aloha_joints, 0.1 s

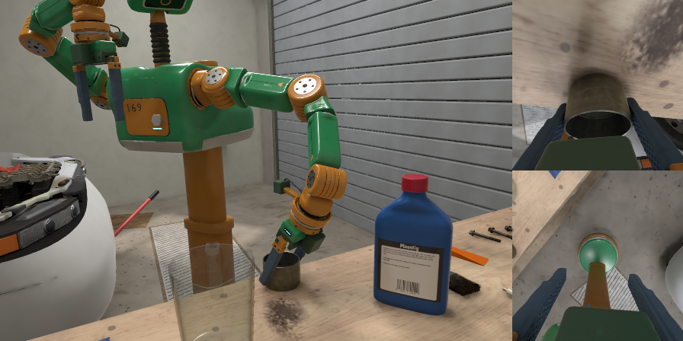R joints 127 2 -83 82 -54 102 -94, 277 30 339, 0 0 -100, 0 -100 0, 80. L joints 40 86 -83 70 -53 71 -142, 197 369 25, -18 -47 -87, 94 -34 -1, 71. Torso joints 870. Camera 813 649 382, -86 -45 -22, -45 89 -5
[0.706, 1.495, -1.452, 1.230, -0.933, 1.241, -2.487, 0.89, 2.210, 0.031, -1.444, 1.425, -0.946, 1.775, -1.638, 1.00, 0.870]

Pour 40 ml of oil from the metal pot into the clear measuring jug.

[0.704, 1.493, -1.452, 1.226, -0.932, 1.241, -2.489, 0.77, 2.210, 0.029, -1.444, 1.422, -0.947, 1.775, -1.639, 1.00, 0.870]
